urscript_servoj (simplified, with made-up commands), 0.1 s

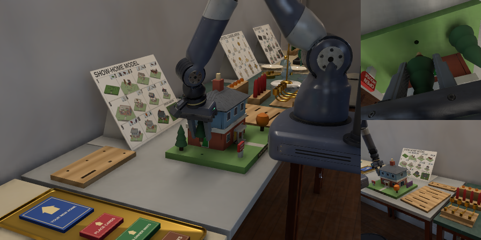R joints -19 47 108 -31 36 137, 399 49 86, -1 -32 -95, 100 -2 0, 38. Torso joints 590. Base. Camera -77 1117 509, 44 -85 -30, -89 -45 -1
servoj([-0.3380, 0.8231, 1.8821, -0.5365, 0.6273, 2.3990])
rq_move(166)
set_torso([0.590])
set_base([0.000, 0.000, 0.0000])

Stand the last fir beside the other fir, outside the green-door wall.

servoj([-0.3381, 0.8849, 1.8843, -0.5913, 0.5699, 2.4698])
rq_move(189)
